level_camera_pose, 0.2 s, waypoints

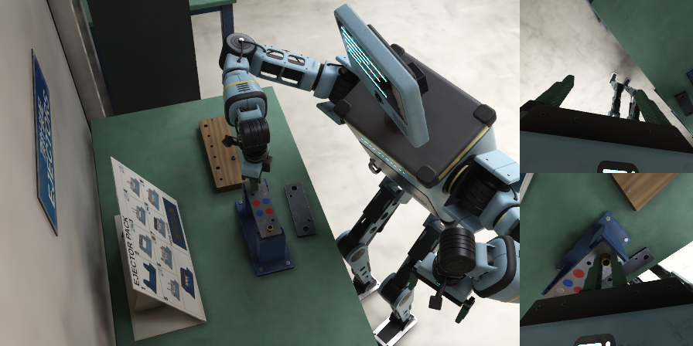R -31 1358 1082, 0 100 0, 27 0 96, 16. L 373 1232 642, 1 100 0, -74 0 67, 110. Base. Camera 1510, -1 77 64, 100 1 0
R492840521500600500527500596016 L593808411501600500426500567110 B500500500

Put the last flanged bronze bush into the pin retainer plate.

R492840520500600500527500596031
